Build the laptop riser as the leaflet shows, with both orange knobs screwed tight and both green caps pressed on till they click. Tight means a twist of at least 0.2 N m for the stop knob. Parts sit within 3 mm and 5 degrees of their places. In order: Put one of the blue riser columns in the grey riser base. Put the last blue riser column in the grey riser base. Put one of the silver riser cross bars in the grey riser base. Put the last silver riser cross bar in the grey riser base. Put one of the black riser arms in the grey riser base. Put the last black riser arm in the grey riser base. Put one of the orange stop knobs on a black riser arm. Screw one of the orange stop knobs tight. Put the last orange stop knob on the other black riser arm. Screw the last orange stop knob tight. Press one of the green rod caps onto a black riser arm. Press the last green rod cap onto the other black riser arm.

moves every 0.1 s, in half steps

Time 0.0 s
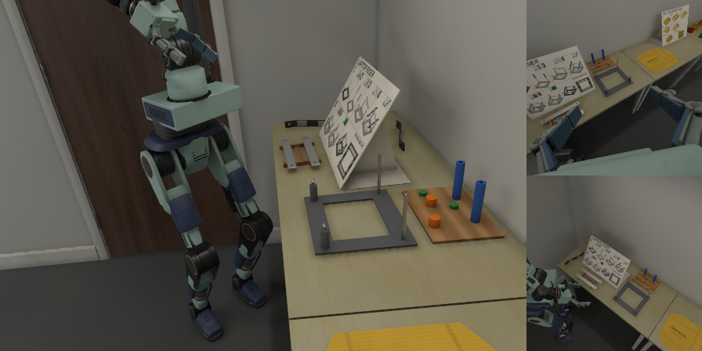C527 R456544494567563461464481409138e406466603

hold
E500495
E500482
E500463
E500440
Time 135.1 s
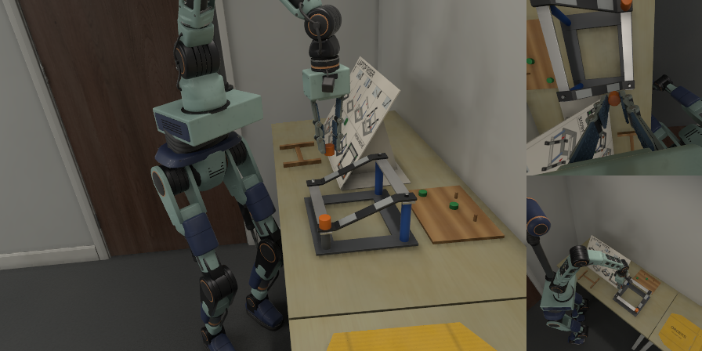C527 R526599476501600499402501481024e470470508

R424538525
R447552518
R472552511
R487544504
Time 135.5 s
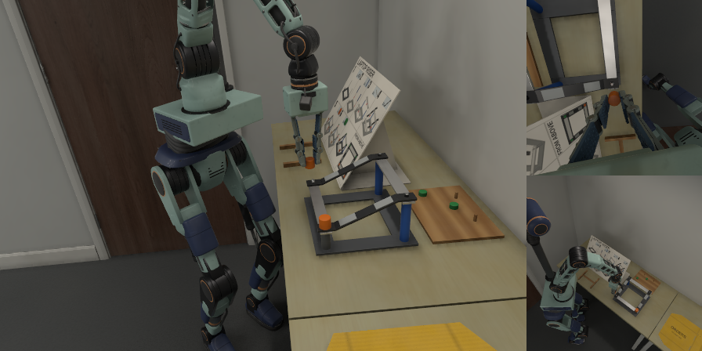C527 R516608480500600500402500481024e468470508

R496524501
R500508500
hold
hold
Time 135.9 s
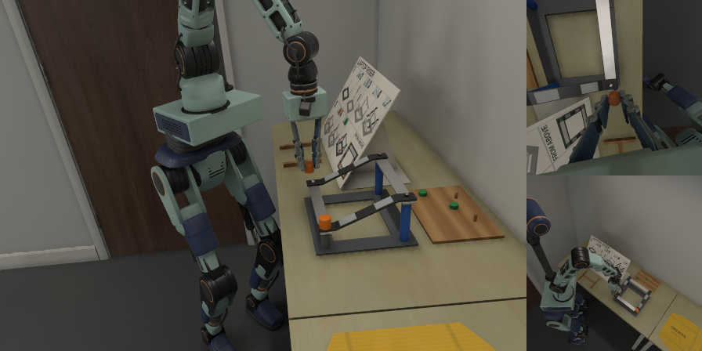C527 R516611480500600499402500481024e469471506

R504502486
R509504474
R508508472
R504508480499500498500
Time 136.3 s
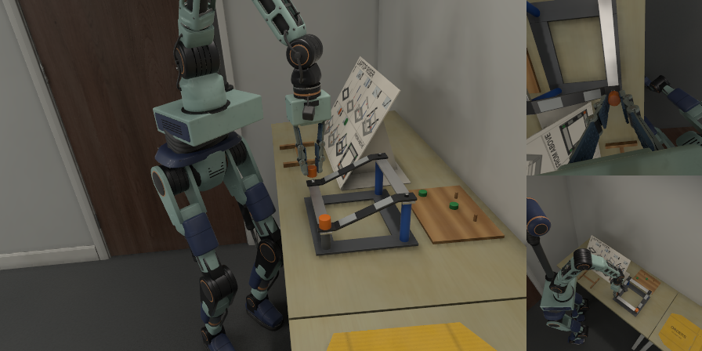C527 R517612475500600500402500481024e470473503

R503508491
R501510498
R500512500
R500512500
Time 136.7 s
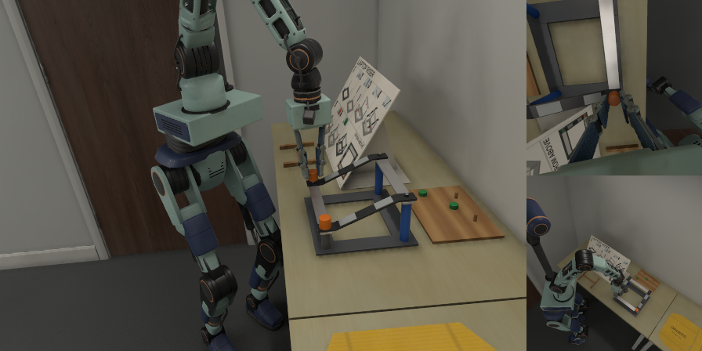C527 R518614475501600499402501481024e471474501

hold
hold
hold
R500500500500544500500
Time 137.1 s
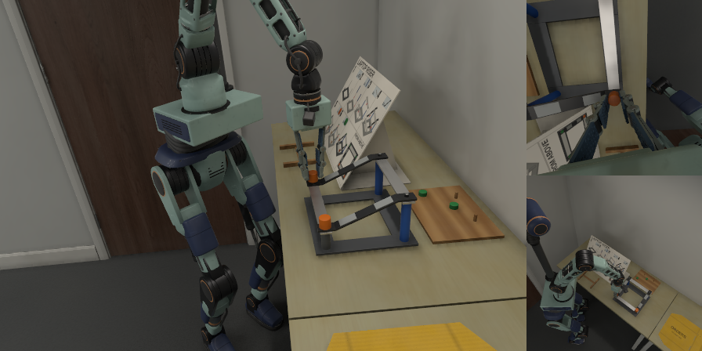C527 R517615475501600499401501484024e472474501

R500500500500590500500
R500500500500608500500
R500500500500608500500
R500500500500606500500
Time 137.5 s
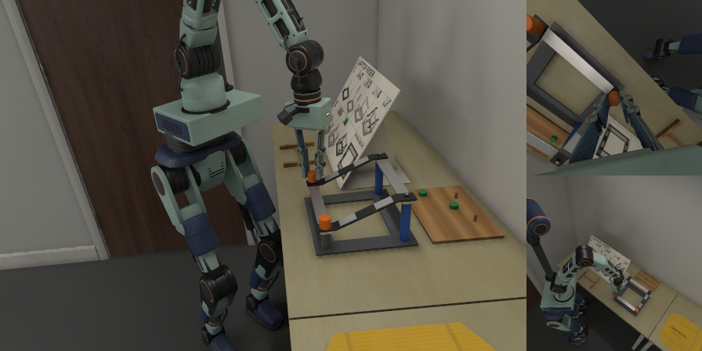C527 R517615475500600499414501551024e476473505

R500500500502608499500
R500500500502608499500
R501500502501608502500e527500527
R501500502502608501500
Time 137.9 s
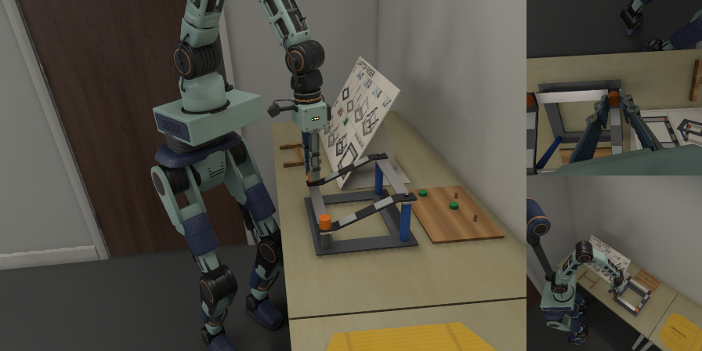C527 R517615475500600499487501599024e481473510

R501500502502608501500
R501500502502608501500
R501500502502608499500
R501500502502608499500
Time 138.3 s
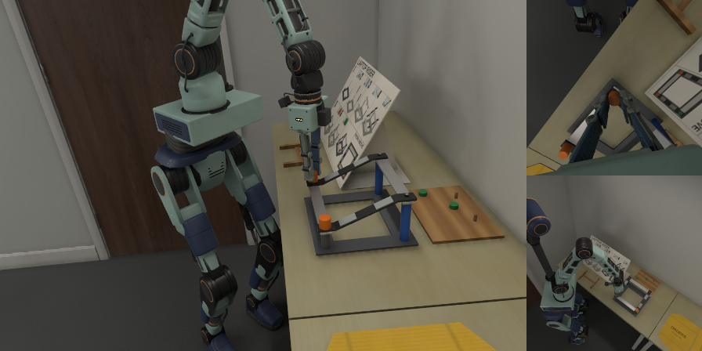C527 R517615475500600500563500578024e485474515

R502500501502608499500
R502500501502608499500e524504524
R502500501502608499500
R502500501502608499500
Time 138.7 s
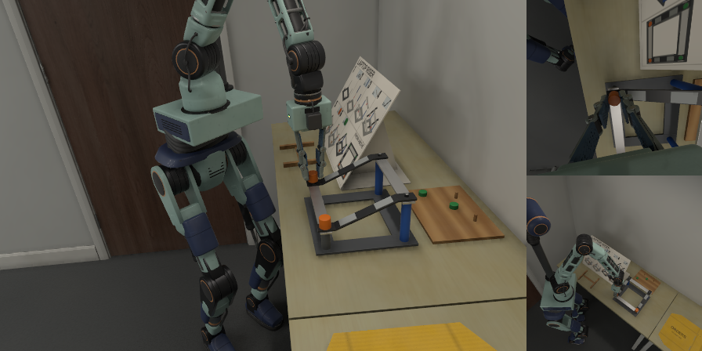C527 R517615475500600500600500507024e490475520

R502500501502608499500
R502500501500608500500
R502498501500608500500
R502498501500608500500
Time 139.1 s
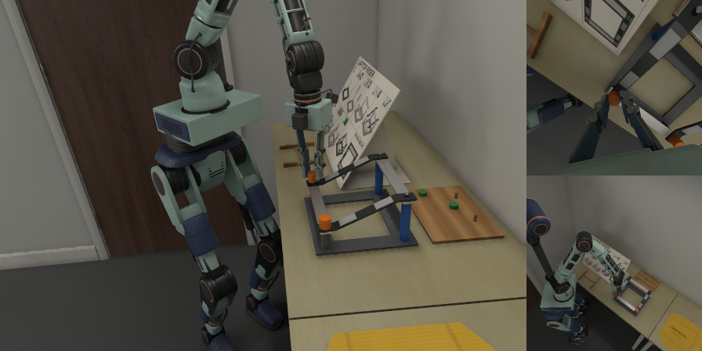C527 R517615475500600500574500433024e495476525

R502498499500608500500e528512531
R502498499500608500500
R502498499500600500500
R501498498500564500500
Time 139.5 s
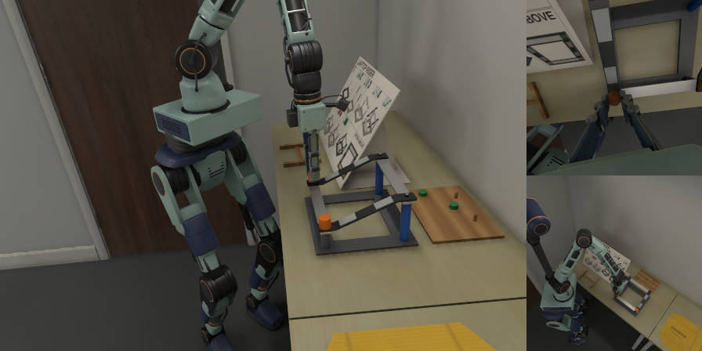C527 R517615475501600500508500400024e501479532

hold
hold
hold
R501498498499500498511
hold
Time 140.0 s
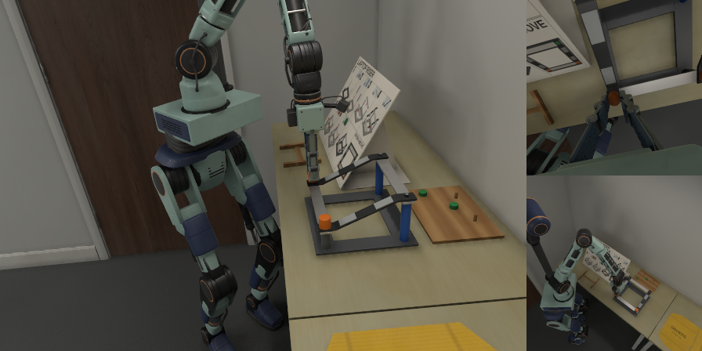C527 R518615475501600500504500400025e502480532

hold
hold
R499502502500474500500
R499500502500432500500
